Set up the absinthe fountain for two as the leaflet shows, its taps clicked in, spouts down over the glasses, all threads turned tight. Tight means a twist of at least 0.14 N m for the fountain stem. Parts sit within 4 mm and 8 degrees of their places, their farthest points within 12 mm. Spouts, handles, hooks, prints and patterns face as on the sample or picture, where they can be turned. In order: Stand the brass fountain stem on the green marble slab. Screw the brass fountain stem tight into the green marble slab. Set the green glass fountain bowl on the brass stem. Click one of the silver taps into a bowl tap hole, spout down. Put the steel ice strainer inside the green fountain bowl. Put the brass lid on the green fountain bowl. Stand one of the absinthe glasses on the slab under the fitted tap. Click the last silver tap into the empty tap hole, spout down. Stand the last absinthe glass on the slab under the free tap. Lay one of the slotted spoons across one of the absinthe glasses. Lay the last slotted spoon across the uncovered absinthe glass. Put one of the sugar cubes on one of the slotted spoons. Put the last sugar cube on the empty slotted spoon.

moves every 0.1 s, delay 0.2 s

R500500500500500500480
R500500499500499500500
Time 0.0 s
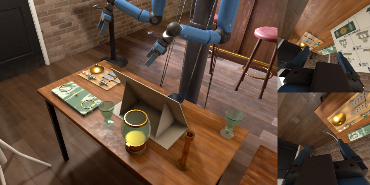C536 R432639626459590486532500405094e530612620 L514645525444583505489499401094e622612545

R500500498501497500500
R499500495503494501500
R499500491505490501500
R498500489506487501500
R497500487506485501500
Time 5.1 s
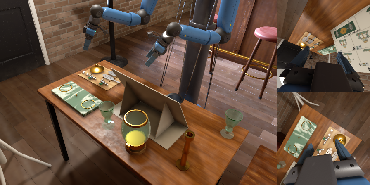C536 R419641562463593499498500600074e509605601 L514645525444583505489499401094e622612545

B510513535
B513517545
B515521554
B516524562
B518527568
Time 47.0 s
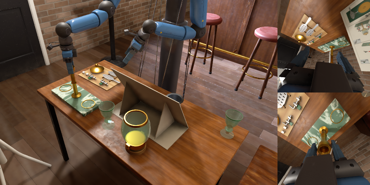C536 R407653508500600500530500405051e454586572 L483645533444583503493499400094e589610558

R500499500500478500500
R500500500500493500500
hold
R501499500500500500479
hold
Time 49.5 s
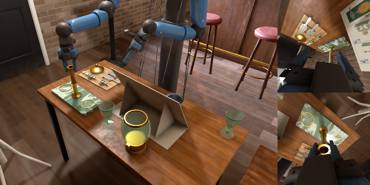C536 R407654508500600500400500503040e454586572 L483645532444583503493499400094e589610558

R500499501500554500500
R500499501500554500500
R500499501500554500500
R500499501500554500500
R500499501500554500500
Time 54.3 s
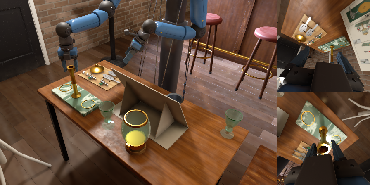C536 R407653508500600500403500477051e454586572 L483645533444583503493499400094e589610558

R500499500500447500500
R500499500500447500500
R500500500500446500500
R500500500500446500500
R500499500500446500500
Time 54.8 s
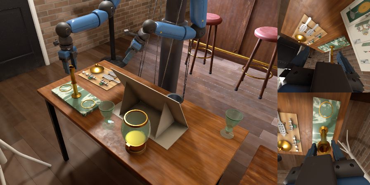C536 R407653508500600500469500405051e454586572 L483645533444583503493499400094e589610558

R501499500500450500500
R501500500500457500500
R500500500500469500500
R500500500500486500500
R500500500500497500500
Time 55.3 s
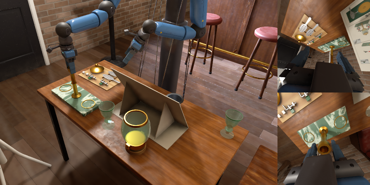C536 R407653508500600500560500420051e454586572 L483645533444583503493499400094e589610558

hold
R500499500500500500479
hold
hold
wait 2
R500500501
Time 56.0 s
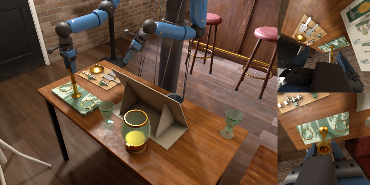C536 R407653508500600500570500428050e454586572 L483645533444583503493499400094e589610558

hold
hold
R500500501500509500500
R500500501500524500500
R500500501500538500500
R500500501500548500500
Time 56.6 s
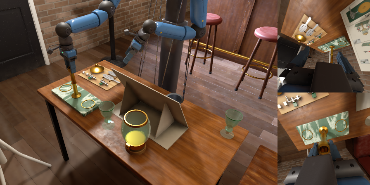C536 R407653508500600500566500425039e454586572 L483645532444583503493499400094e589610558

R500500501500552500500
R500500501500554500500
R500500501500554500500
R500500501500554500500
R500500501500554500500
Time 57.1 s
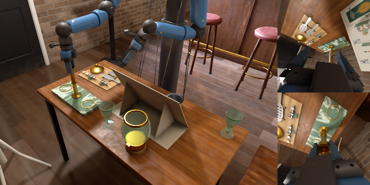C536 R407653508500600500483500401039e454586572 L483645532444583503493499400094e589610558

R500500501500554500500
R500500501500554500500
R500500501500554500500
R500500500500554500500
R499500500500554500500
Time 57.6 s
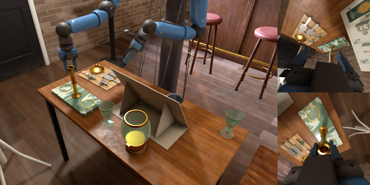C536 R407653508500600500407500464039e454586573 L483645532444583503493499400094e589610558

R499500501500554500500
R499499501500554500500
R499499501500554500500
R499499501500554500500
R499499501500554500500
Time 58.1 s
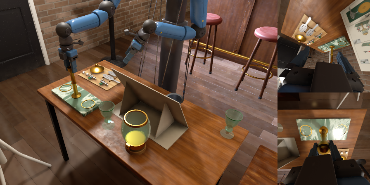C536 R407653508500600500421500561039e454586572 L483645532444583503493499400094e589610558

R499499501500554500500
R499499501500554500500
R499499501500554500500
R499499501500554500500
R499499501500554500500
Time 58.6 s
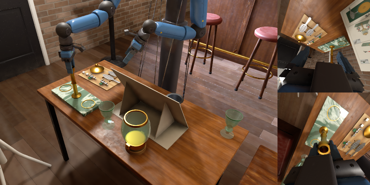C536 R407654508500600500512500599039e454586572 L483645532444583503493499400094e589610558

R499499501500554500500
R499499501500554500500
R499499501500554500500
R499499501500554500500
R500499501500550500500
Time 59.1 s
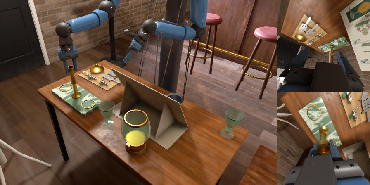C536 R407654508500600500591500541039e454586572 L483645532444583503493499400094e589610558

R500499501500544500500
R500499501500531500500
R500499501500514500500
hold
hold
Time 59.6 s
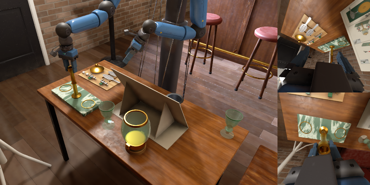C536 R407654508500600500591500459039e454586572 L483645532444583503493499400094e589610558

R500499501500500500513
hold
hold
hold
R500499500500498500500
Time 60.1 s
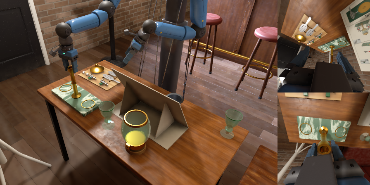C536 R407654508500600500590500457052e454586572 L483645533444583503493499400094e589610558

R500499500500486500500
R500499500500473500500
R500500500500463500500
R500500500500456500500
R500500500500454500500
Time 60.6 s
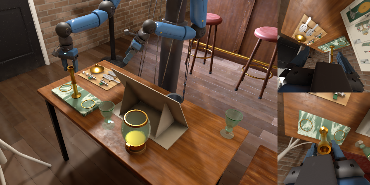C536 R407653508500600500599500484052e454586573 L483645533444583503493499400094e589610558

R500499500500454500500
R500499500500453500500
R500500500500454500500
R500500500500460499500
R500500500500467499500
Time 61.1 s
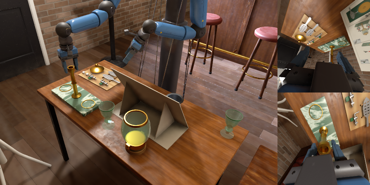C536 R407653508500600500575500566052e454586572 L483645533444583503493499400094e589610558

R500500500500481500500
hold
R500499500500499500500
R500499500500500500479
hold
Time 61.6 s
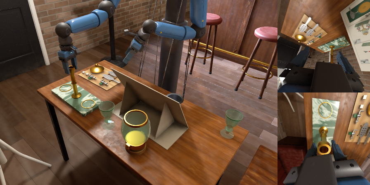C536 R407654508500600500544500590052e454586572 L483645533444583503493499400094e589610558

hold
hold
hold
hold
R500500500500502500500
R500500500500514500500
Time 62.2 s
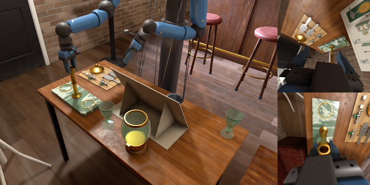C536 R407653508500600500544500590039e454586572 L483645533444583503493499400094e589610558

R500500500500528500500
R500500500500539500500
R500500500500545500500
R500500500501548500500
R500500500501548500500
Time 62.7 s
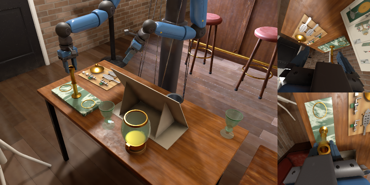C536 R407653508500600500573500569040e454586572 L483645533444583503493499400094e589610558

R500500500500542500500
R500499500500535500500
R500499500500521500500
hold
hold
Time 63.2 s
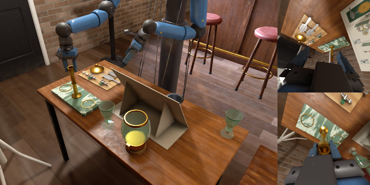C536 R407653508500600500600500496039e454586572 L483645533444583503493499400094e589610558

R500500500500502500512
hold
hold
hold
hold
hold
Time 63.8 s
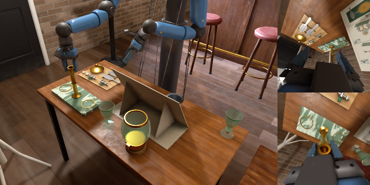C536 R407653508500600500600500491051e454586572 L483645533444583503493499400094e589610558

R500499501
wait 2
R500500500
hold
R500499500500500500523 L500500499500500500460
R500494500 L501499495499501500460
R500488500 L501497488498502499460
R500478500 L502494478497504498460
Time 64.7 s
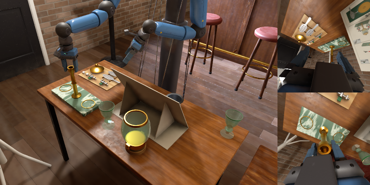C536 R407653508500600500599500490051e454586572 L483645532444583503493499400094e589610558

R500470501 L503490468495506496469
R501470504 L504484459494507495500
R502477510501501500500 L505480453493508495500
R504493519501502500500 L506479451492509495500
R506509528501503501500 L506479451491510495500
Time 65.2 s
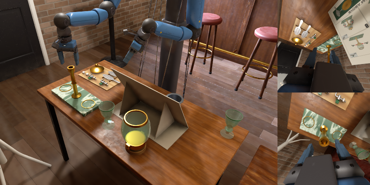C536 R407641509500600500599500490074e454587573 L484641518449586502484492402046e580612557

R510522534501503501500 L506479451491509494500
R513530536501503500500 L507480451491509494500
R514536535501503500500 L507481450490509494500
R515538533500502500500 L506483449490509494500
R517538531500502500500 L506485448490509494500
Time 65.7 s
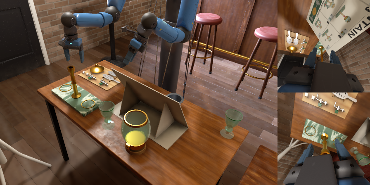C536 R411647524499600501599501485074e461598586 L487629491457590496465480408046e564612544

R517538529 L506487447490509494500
R515533525499501499500 L506490446489509493500
R513527522 L506494446488509493500
R509518516 L505500446488509493500
R506511510 L504506446488508493500
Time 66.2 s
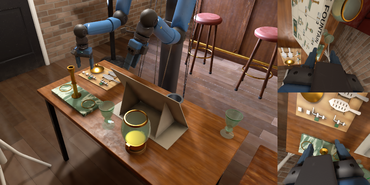C536 R420667540500600501598501481074e472607601 L491622462466593486447469421046e552607526

L502514447488508492500
R501501501 L501521449487509492500
L499528454487509492500
L497533460487508491500
L496533468488508492500
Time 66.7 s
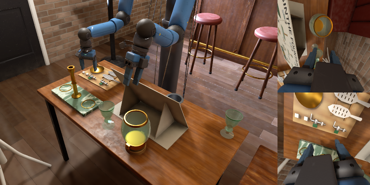C536 R423673545500600500598500481074e475609605 L493627432476592471430462440046e547600513

L496530477489507494500
L497523486492504496500
L497515494495502497500
L498507498
L499502500499501500500
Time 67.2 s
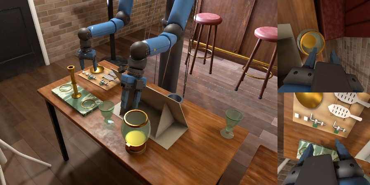C536 R423673545500600500598500481074e475609605 L492643416483588456418463457046e544597509

hold
hold
hold
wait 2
L499499501
hold
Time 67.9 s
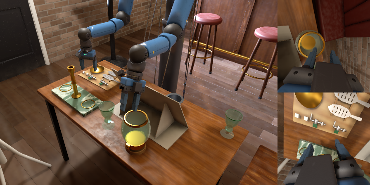C536 R423673545500600500598500481074e475609605 L491645415484587454417463459046e544597509

hold
hold
L499505498
L497510496
L494517492
L492523490499500501500
